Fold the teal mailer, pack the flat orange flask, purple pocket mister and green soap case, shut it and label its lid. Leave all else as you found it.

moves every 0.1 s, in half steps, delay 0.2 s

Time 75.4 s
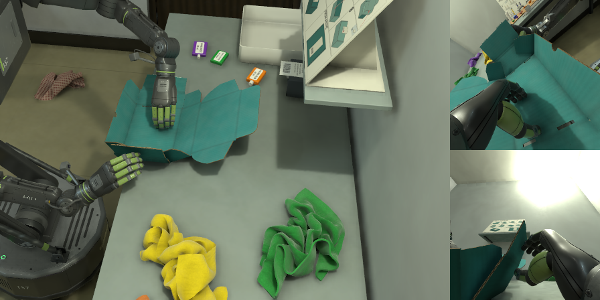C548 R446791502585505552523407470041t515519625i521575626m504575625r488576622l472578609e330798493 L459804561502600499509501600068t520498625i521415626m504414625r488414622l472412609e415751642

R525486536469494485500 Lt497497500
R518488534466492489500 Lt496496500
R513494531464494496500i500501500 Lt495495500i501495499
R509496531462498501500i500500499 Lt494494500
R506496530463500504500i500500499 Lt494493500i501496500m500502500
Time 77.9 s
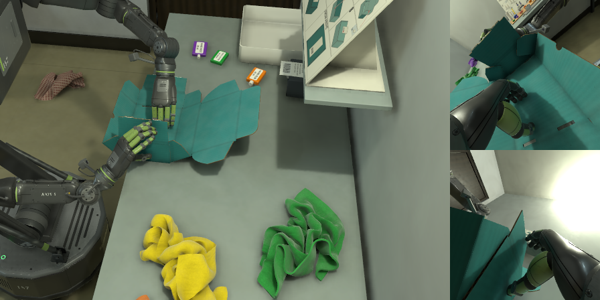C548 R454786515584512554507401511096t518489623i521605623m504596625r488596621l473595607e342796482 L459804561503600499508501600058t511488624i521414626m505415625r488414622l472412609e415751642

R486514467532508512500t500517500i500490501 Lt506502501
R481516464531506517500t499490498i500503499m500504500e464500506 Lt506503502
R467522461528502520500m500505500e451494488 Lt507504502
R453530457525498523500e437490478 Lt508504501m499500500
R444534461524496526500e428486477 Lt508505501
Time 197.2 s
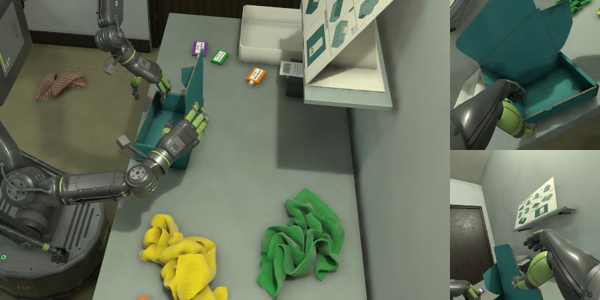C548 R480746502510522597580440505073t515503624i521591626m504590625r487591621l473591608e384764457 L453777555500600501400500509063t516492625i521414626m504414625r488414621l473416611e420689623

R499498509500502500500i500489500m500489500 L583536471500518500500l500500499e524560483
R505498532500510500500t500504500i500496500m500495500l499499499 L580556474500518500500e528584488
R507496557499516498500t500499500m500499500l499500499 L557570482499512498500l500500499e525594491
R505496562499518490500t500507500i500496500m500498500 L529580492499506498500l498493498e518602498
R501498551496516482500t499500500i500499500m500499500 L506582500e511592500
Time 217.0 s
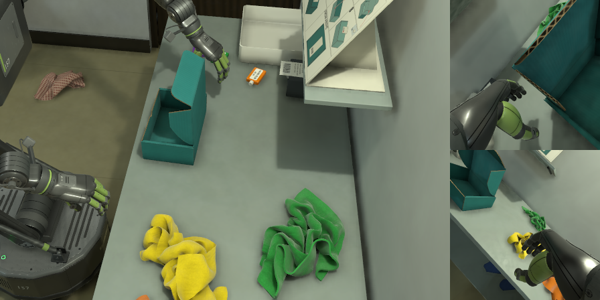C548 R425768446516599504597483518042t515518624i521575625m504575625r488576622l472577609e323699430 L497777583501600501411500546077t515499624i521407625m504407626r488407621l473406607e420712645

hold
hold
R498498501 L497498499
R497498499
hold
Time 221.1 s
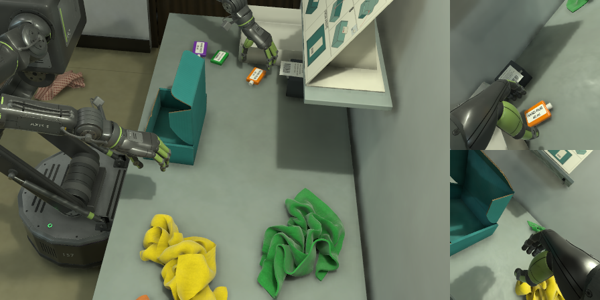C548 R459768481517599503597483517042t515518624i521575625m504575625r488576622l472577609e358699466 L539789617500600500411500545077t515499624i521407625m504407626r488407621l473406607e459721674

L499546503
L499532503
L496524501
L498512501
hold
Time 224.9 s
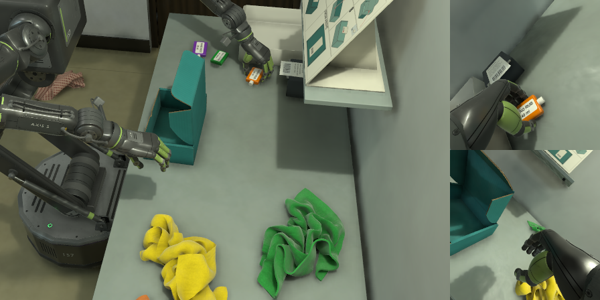C548 R459768481517599503597483517042t515518624i521575625m504575625r488576622l472577609e358699466 L539803617500600500411500545043t516484624i521426626m504426625r488427621l473431609e460728671

L463402503e489432534
L439416500501498502500
L416448496499496503500
L400472489498494501500
L393490485500492500500
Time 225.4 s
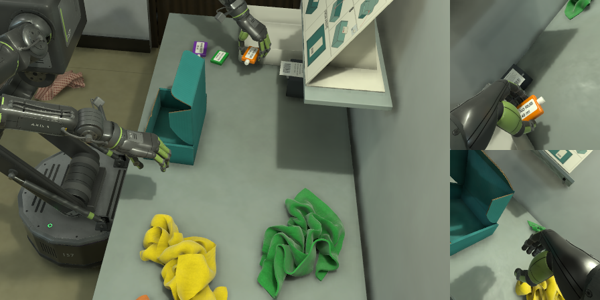C548 R459768481516599503597483517042t515518624i521575625m504575625r488576622l472577609e358699466 L532779617500600500410500545043t515484624i521426626m504426625r488427621l473431609e457712680

L392494483501492502500e481476526
L392496483501494502500e484480521
L393494485501494502500e487486517
L393494485500494500500e491490512
L393494485500494500500e496492506
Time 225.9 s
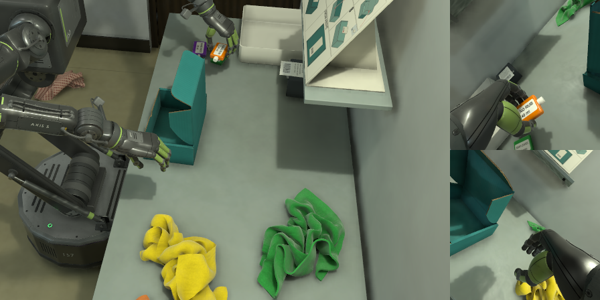C548 R459768481517599503597483517042t515518624i521575625m504575625r488576622l472577609e358699466 L504775612501600500408501539043t515484624i521426626m504426625r488427621l473431609e450704690

L393494485501494502500e502492493
L394494482501492502500e509494484
L396494475499492503500e517492464
L401496465499494503500e526490442
L419498444501494502500e538490410
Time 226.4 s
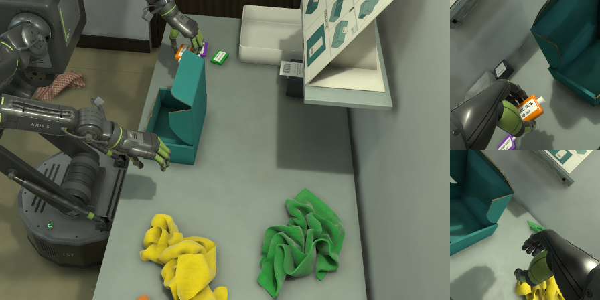C548 R459768481517599503597483517042t515518624i521575625m504575625r488576622l472577609e358699466 L475774607501600500405501532043t515484624i521426626m504426625r488427621l473431609e450702690

L438500422501492502500e541494377
L458502406500492500500
L473502399500494500500
L485504397501494502500
L496504398500492500500r500501500e502510385
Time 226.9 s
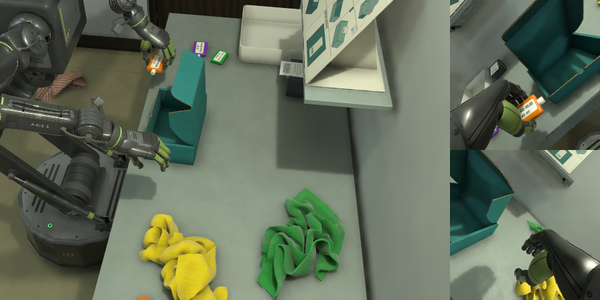C548 R459768481517599503597483517042t515518624i521575625m504575625r488576622l472577609e358699466 L455774589501600500403501526043t515484625i521426626m504426625r488427621l473431609e459701663

L508508397498492501500e496518398
L519508398498494501500e495546413
L526510400500494500500e496582423
L527510410499494498500e489584427
L519506447e491554457
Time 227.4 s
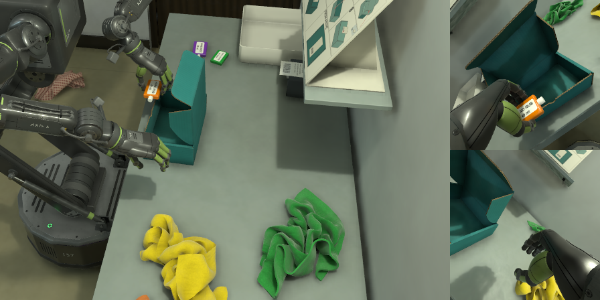C548 R459768481517599503597483517042t515518624i521575625m504575625r488576622l472577609e358699466 L456776560500600500402499519043t515484624i521426626m504426625r488427621l473431609e460707634

Re500506500 Le495522487
L501494504497500499500
hold
L506498500
L538520493499498498500e499538498
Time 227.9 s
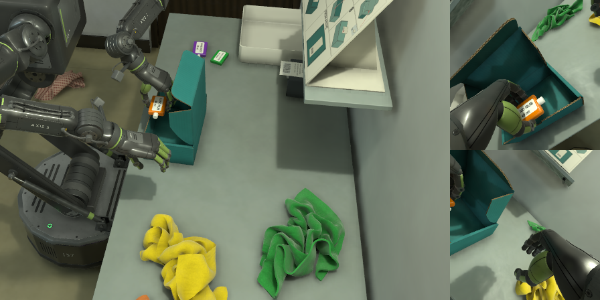C548 R459768481516599504597483517042t515518624i521575625m504575625r488576622l472577609e358699466 L459778547500600500401500516043t515484624i521426626m504426625r488427621l473431609e459719625

Re500502500 L566542487e495580504
L554564491500498500500e490602501
L527576499e481602500
L507584502e478590499
L499572503e478570499
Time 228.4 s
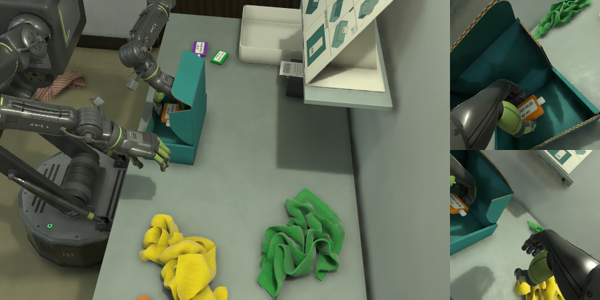C548 R459767481517599503597483517042t515519624i521575625m504575625r488576622l472577609e358699466 L470786545500600500401500515043t515484624i521426626m504426625r488427621l473431609e458733626

L496548501e480554498
L496528501e485536499
L499512503
hold
hold
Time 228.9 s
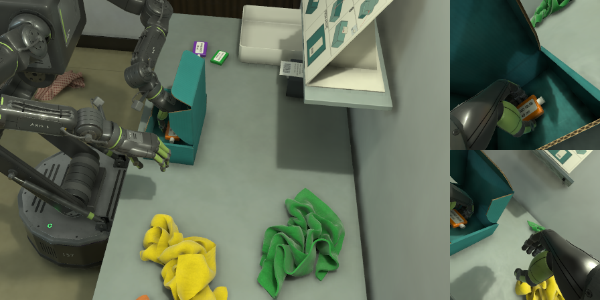C548 R459768481517599503597483517042t515518624i521575625m504575625r488576622l472577609e358699466 L471803545500600500401500515043t515484624i521426626m504426625r488427621l473431609e453751626

hold
hold
hold
L497496503
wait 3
Lt500490499i500506499m500503499r500501500
Lt500501500i500501500m500501500r500501500
Lt500502500i500498500m500498500r500498500l500498500
Lt500503500i500495500m500495500r500495500l500495500
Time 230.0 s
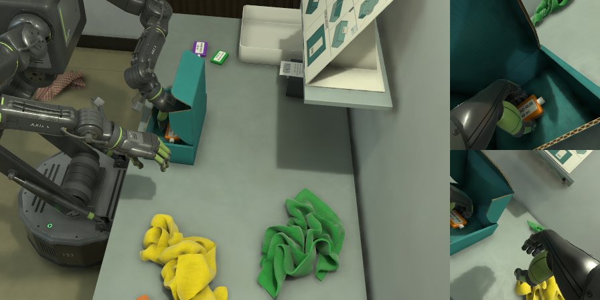C548 R459768481517599503597483517042t515519624i521575625m504575625r488576622l472577609e358699466 L471803545500600500401500515044t515485625i521426626m504426625r488427621l473431609e453751627

Lt500504500i500492500m500493500r500493500l500488500
Lt500502500i500495500m500495500l500489500
Lt500499500r500497500
Li500501500
L499498503t500498500
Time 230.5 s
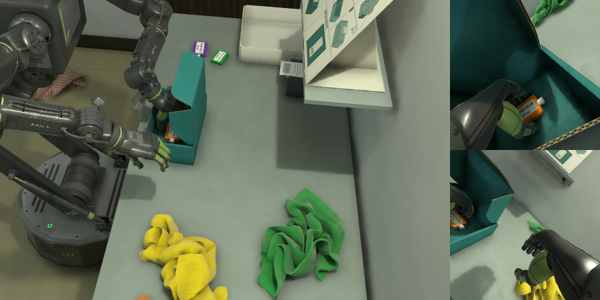C548 R459768481517599503597483517042t515518624i521575625m504575625r488576622l472577609e358699466 L471803545500600500401500515055t515489625i521419626m504419626r488420621l473418609e453751627

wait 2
L499462503t500506500i500494500m500494500r500494500l500494500
L497424503t500512500i500488500m500488500r500487500l500489498
L487400505e518444490
L471394508i500494499e522420490
L440414523e520418497
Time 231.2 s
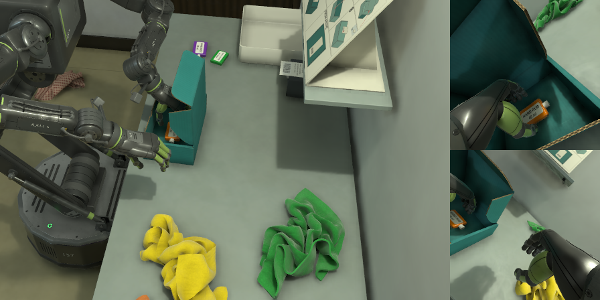C548 R459768481517599503597483517042t515519624i521575625m504575625r488576622l472577609e358699466 L470793545500600500401500515070t515495625i521411626m504411626r487410622l473409608e454748627

L417444546501498502500e515432507
L427468581e518454538
L454482610500498500500e523448570
L480490624500496500500e522434592
L500492625e511454604
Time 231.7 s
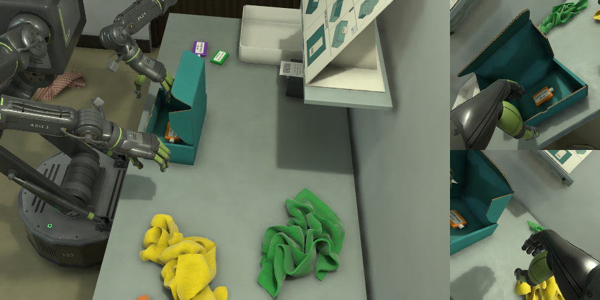C548 R459768481517599504597483517042t515518624i521575625m504575625r488576622l472577609e358699466 L454776558501600499401501514077t515499625i521407625m504407626r487407621l473407607e460730631

L522496622501496502500e504482619
L541502617e492496632
L551502615503498501500e478496637
L553502615503496501500e464492638
L553502613e450502634
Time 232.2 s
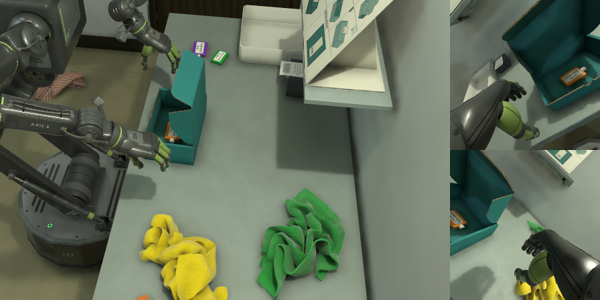C548 R459768481517599503597483517042t515519624i521575625m504575625r488576622l472577609e358699466 L459775591500600499401501511077t515499625i521407625m504407626r487407621l473407607e462720662

L550502612500498500500
L552500611500496500500
L552502611
L555502612
L555500612499496498500
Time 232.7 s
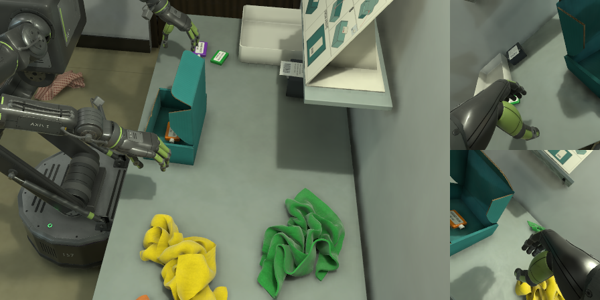C548 R459768481517599503597483517042t515518624i521575625m504575625r488576622l472577609e358699466 L474776622500600500400500508077t515499625i521407625m504407626r487407621l473407607e446721698

L553502613
L550512605500496500500e434496549
L536548577
L519580542
L506562517
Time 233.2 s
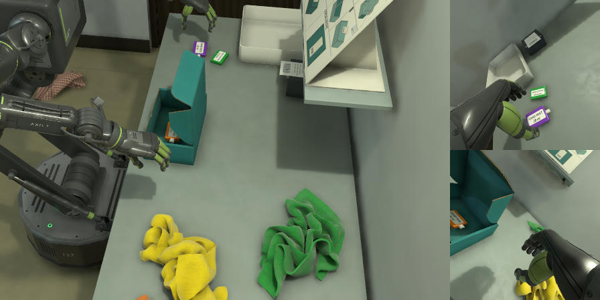C548 R459768481517599503597483517042t515518624i521575625m504575625r488576622l472577609e358699466 L488778651500600499400500505077t515499625i521407625m504407626r487407621l473407607e425721718

L501522504
hold
L497498499
hold
hold
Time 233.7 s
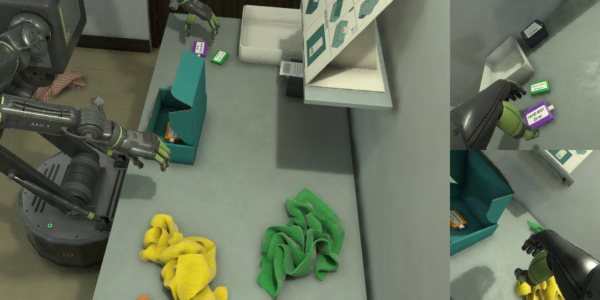C548 R459768481517599503597483517042t515518624i521575625m504575625r488576622l472577609e358699466 L490789654500600500400500505077t515499625i521407625m504407626r487407621l473407607e423724719

hold
L499498498
hold
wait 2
L497530503500506500500t500497500i500502500m500501500r500501500
L495558504500510500500t500493501i499505501m500502500
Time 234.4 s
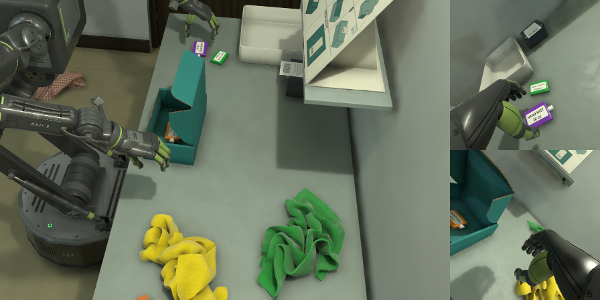C548 R459768481517599503597483517042t515518624i521575625m504575625r488576622l472577609e358699466 L490789654500600500400500505077t515499625i521407625m504407626r487407621l473406607e423724719

L494560502500508500500t500498500i500502500m500501500
L496548501t500502500i500499500l500501501
L498534501
L499524503l499500500
L499512503
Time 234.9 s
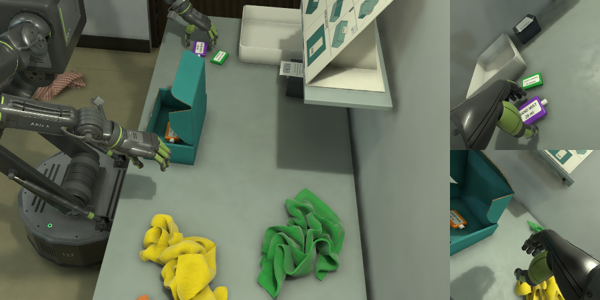C548 R459768481517599503597483517042t515518624i521575625m504575625r488576622l472577609e358699466 L489801654499600500401499510072t515496625i521410626m504409626r487407621l473407607e423729718

hold
Lm500499500
hold
Lt500497500i500504500m500505500r500505500l500509502
Ll500510502
Li500504500m500505500r500505500l500508501
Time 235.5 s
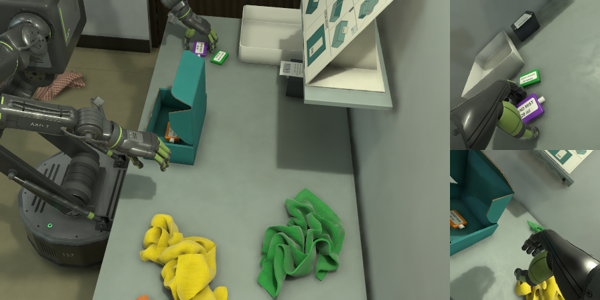C548 R459768481517599503597483517042t515519624i521575625m504575625r488576622l472577609e358699466 L489804654500600500401500510074t515498625i521409626m504409625r487408621l472407608e424730718

Lt500497500i500504500m500505500r500505500l500505500
Li500505500m500505500r500505500l500504500
Lt500497500i500505500m500505500r500505500l500505500
Lt500497500i500505500m500505500r500505500l500505500
Li500505500m500505500r500505500l500505500
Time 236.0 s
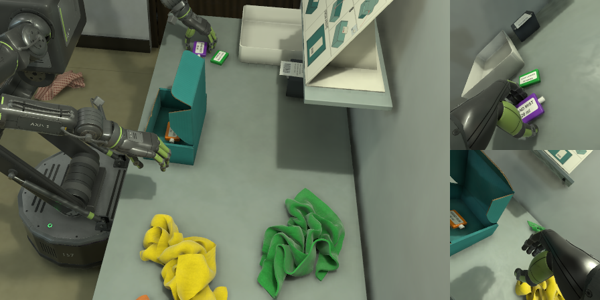C548 R459768481517599503597483517042t515518624i521575625m504575625r488576622l472577609e358699466 L489804654500600500401500510062t515494625i521416626m504416625r488416621l472420609e424730718

Lt500497500i500505500m500505500r500505500l500505500
Lt500497500i500505500m500505500r500505500l500505500
Lt500496500i500505500m500505500r500505500l500505500
Lt500495500i500505500m500505500r500505500l500505500
Lt499500500i500506500m500501500r500505500l500505500
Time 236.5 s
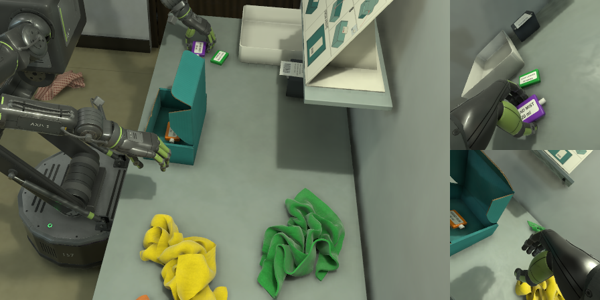C548 R459768481517599503597483517042t515518624i521575625m504575625r488576622l472577609e358699466 L489804654500600500401500510051t515490625i521423626m504424625r488424622l472428609e424730718

Lt500495499i500502499r500501500l500498500
Lt500487499i500504499m500502499r500501500
Lt501480498i500507499m500504499r500502500
Lt500481498i500508499
Lt500480497i500511498m500507499r500503499l500502500
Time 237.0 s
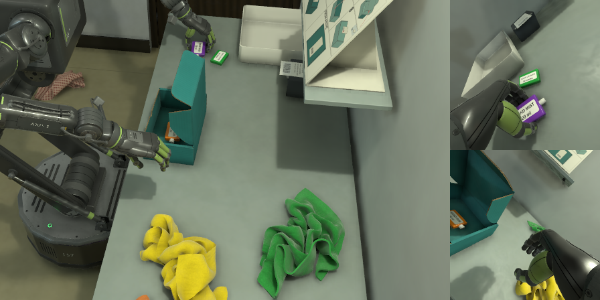C548 R459768481517599503597483517042t515518624i521575625m504575625r488576622l472577609e358699466 L489804654500600500401500510048t516489625i521425625m504426625r487427622l472429609e424730718

Lr500504499
hold
Lr501503499
L500496500
L500474500
L501446502e494476506
L501420502e489466510
L499404498e490468508
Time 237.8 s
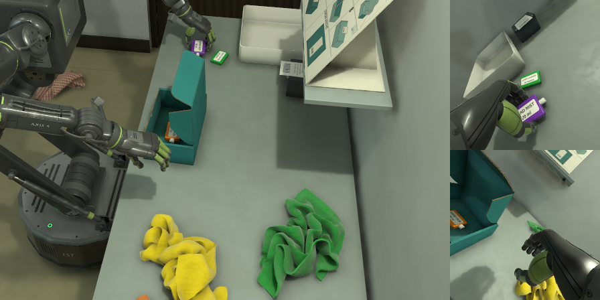C548 R459768481517599503597483517042t515518624i521575625m504575625r488576622l472577609e358699466 L489801654500600500401500510047t516488625i521426625m504426626r488427621l472431609e424729718

L497402491e495472504
L488414477e504476501
L475444447500502500500e526482484
L461476420e549492470
L457492409e564500458
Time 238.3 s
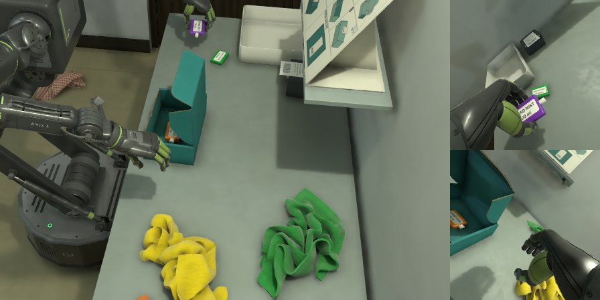C548 R459768481517599503597483517042t515518624i521575625m504575625r488576622l472577609e358699466 L488777650500600500401500510047t516488625i521426625m504426626r488427621l472431609e422721719

L457496407500502500500t499481497i499511498r500502500e569502448
L457498407e572500439
L455498410500502500500e572498428
L455496410e573502417
L455496410e567502408
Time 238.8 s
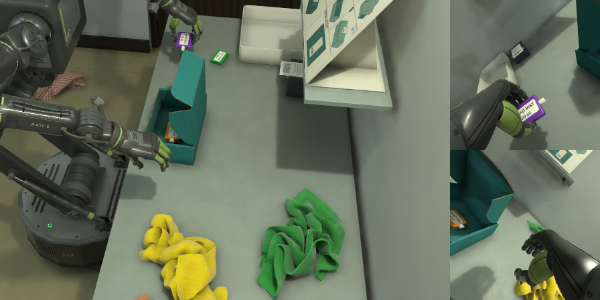C548 R459768481517599503597483517042t515518624i521575625m504575625r488576622l472577609e358699466 L476776625500600500401500512047t516488624i521426625m504426626r488426622l472431609e439720707

L455496410498502501500e562502400
L455496410e554502394
L455496410500502500500e547502388
L456498412e537506387
L456496412500502500500e527504384
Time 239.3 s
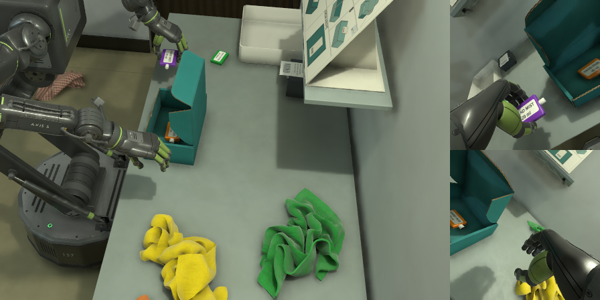C548 R459768481517599503597483517042t515518624i521575625m504575625r488576622l472577609e358699466 L464775599500600500401500513047t516488624i521426625m504426626r488426622l472431609e457721681

L459496408
L469498405498502501500
L481500405
L500504404500502500500
L515508404e486500414
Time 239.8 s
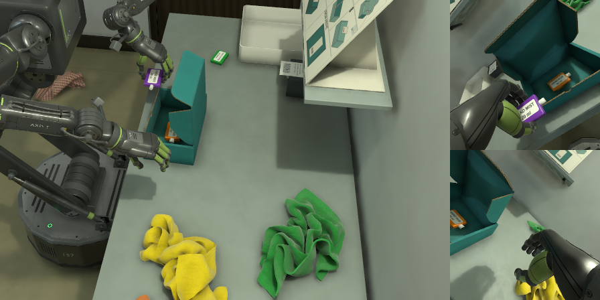C548 R459768481517599503597483517042t515518624i521575625m504575625r488576622l472577609e358700466 L454775573500600500401500514047t516488624i521426625m504426626r488426622l472431609e463722650

Re502498499 L524510405498502501500e483500421
L526510412497502499500e482504430
L516506450
L505494485
hold
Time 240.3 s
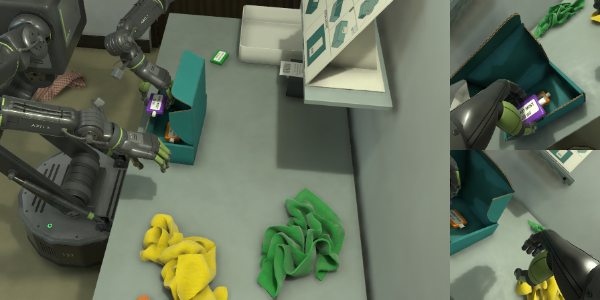C548 R459768481516599504597483517042t515519624i521575625m504575625r488576622l472577609e358699466 L459778548500600500401499516047t516488624i521426625m504426626r488426622l472431609e459724627

hold
hold
hold
L535516492e497530499
L567536485500498500500e496548499
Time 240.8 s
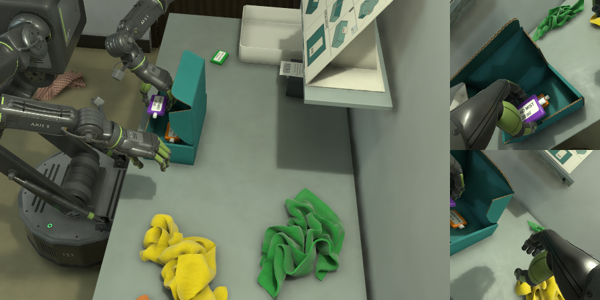C548 R459768481517599503597483517042t515518624i521575625m504575625r488576622l472577609e358699466 L460777547500600500401500516047t516488624i521426625m504426626r488426622l472431609e459724625

L557556493e492564501
L529568498e487576498
L511568500499498498500e482574498
L501558502e482562498
L496540501e485544499
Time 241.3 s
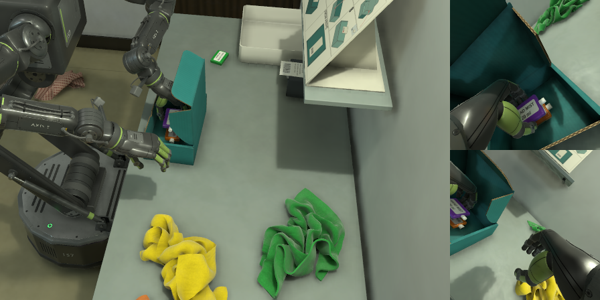C548 R459768481517599503597483517042t515518624i521575625m504575625r488576622l472577609e358699466 L471791545500600500401499515047t516488624i521426625m504426626r488426622l472431609e457737626

L497524503e489530498
L499508503e493514498
hold
L499498503
hold
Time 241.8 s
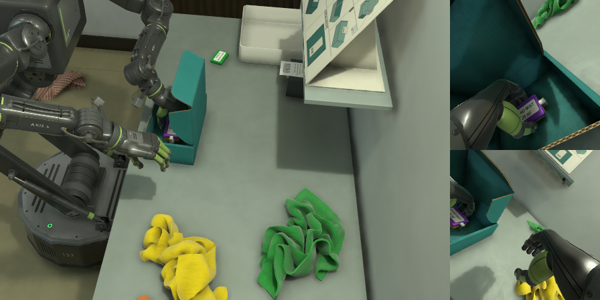C548 R459768481517599503597483517042t515518624i521575625m504575625r488576622l472577609e358699466 L471799545500600500401500514047t516488624i521426625m504426626r488426622l472431609e454748626

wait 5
Lt499490499i500505499m500503499r500502500
Lt500501500i500501500m500501500r500501500
Lt500502500i500498500m500498500r500498500l500498500
Lt500503500i500496500m500495500r500495500l500495500
Lt500506500i500489500m500489500r500488500l500486500
Lt500504500i500491500l500486500
Lt500499500l501491500
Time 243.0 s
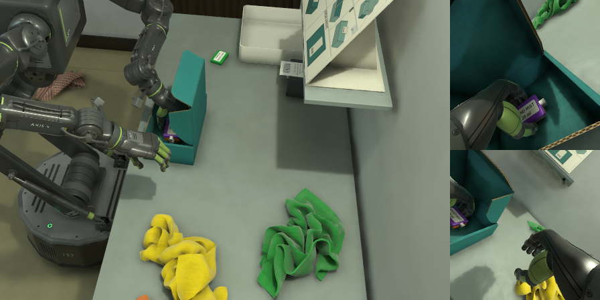C548 R459768481517599503597483517042t515518624i521575625m504575625r488576622l472577609e358699466 L471799545500600500401500514052t515491624i521424625m504424626r488424622l472428609e454748626

Li500499500l500496500
Ll500498500
hold
hold
L499464503t500507500i500492500m500492500r500492500l500492498
L495428504
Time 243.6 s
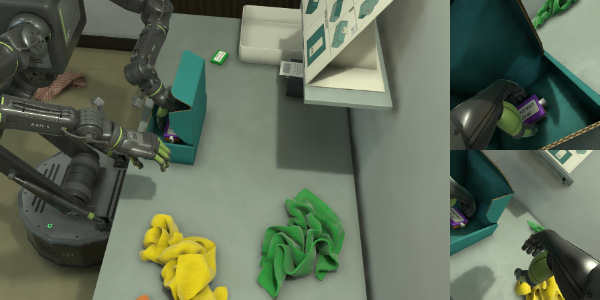C548 R459768481517599503597483517042t515518624i521575625m504575625r488576622l472577609e358699466 L471799545500600500401500514062t515492624i521415626m504415626r488414622l473413609e454748626

L479410505e513456493
L457408511e518434496
L435426532500502500500e522422507
L423454559500504500500e519434523
L436474590501506502500e519452555
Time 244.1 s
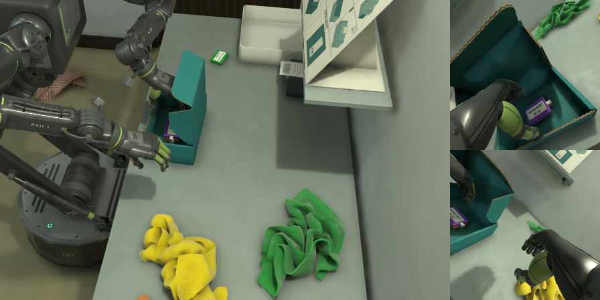C548 R459768481517599503597483517042t515518624i521575625m504575625r488576622l472577609e358699466 L465780546501600499401501514076t515499624i521407626m504407626r488407622l473405607e457739626

L460484610501508502500e523444583
L491492620501510502500e516458607
Re502502499 L517496619503510501500e506478625
L545496609501508502500e495484631
Re496514499 L563504601501508502500e482502636
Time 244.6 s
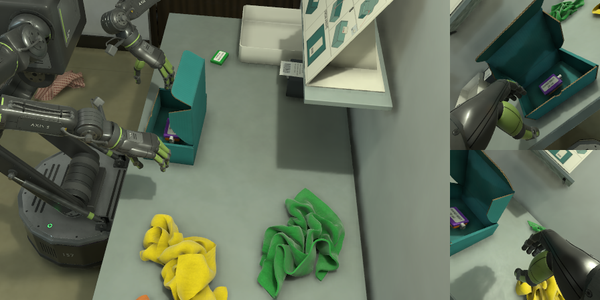C548 R459767481517599503597483517042t515518624i521575625m504575625r488576622l472577609e358699466 L454774573501600499402501522077t515499624i521407626m504407626r488407622l473405607e463724645

L574498595500508500500e468510632
L575500592502508499500e460502622
L576504594500508500500
L574502595500510500500
L574500595500510500500
